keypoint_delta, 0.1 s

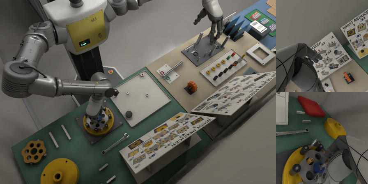R -178 966 345, -1 100 0, -40 -1 -92, 16, tips 15 27 134, 16 72 136, 7 47 74, -11 45 65. L 334 620 656, 0 100 0, -60 0 80, 104, tips 9 10 133, 25 -112 135, 7 -113 135, -11 -113 131. Base. Camera 1025, 4 88 46, 100 -4 0

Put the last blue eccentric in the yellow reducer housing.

R500501500494501487506501514t500505499i501495499m500500500r500500500 L500500500500500500500500500 B500500500
